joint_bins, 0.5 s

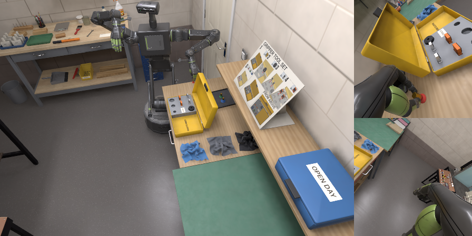R joints -17 134 60 103 -67 82 -131, 406 -212 505, 0 0 -100, 100 0 0, 96, tips 15 -12 123, 21 106 124, 4 106 125, -13 107 122, -28 104 102. L joints 104 85 -118 140 42 -75 86, 368 334 134, 0 0 -100, -93 -38 0, 2, tips 15 -34 124, 16 -56 125, 7 -45 63, -10 -43 56, -22 -41 51. Torso joints 423. Base. Camera 2005 266 1397, -68 -4 -73, 0 100 -6

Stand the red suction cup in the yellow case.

128 127 128 130 127 127 129 255 128 128 128 128 128 128 128 128 128 128 128 128 128 128 128 123 50 129 126 133 104 189 1 128 128 128 128 128 128 128 128 128 128 128 128 128 128 128 130 128 128 128
